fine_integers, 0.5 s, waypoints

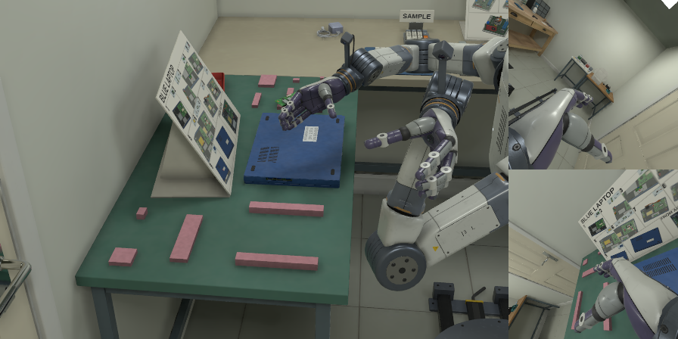R 545 -38 196, 8 98 -21, 98 -12 -19, 96, tips 15 -12 123, 21 106 124, 4 106 125, -13 107 122, -28 104 102. L 370 463 387, 78 61 -14, 62 -78 0, 96, tips 15 12 123, 21 -106 124, 4 -106 125, -13 -107 122, -28 -104 102. Base. Camera 425 1385 929, 15 -84 -52, -99 -15 -4
54545,-3808,19634,-15147,-11497,-10271,9600,1492,-1201,12307,2112,10563,12425,394,10632,12533,-1256,10667,12163,-2812,10436,10223,36990,46345,38711,-19772,-6905,-17185,9600,1502,1197,12309,2112,-10563,12425,394,-10616,12531,-1257,-10692,12153,-2815,-10437,10222,0,0,0

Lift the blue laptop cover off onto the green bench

54530,-3881,19652,-15133,-11492,-10278,9600,1492,-1201,12307,2112,10562,12425,393,10631,12533,-1256,10666,12164,-2812,10435,10223,36983,46347,38712,-19767,-6899,-17187,7342,1501,1195,12310,1570,-10564,12422,597,-4403,8416,-1052,-4317,9013,-2214,-4786,9653,-3,29,-1
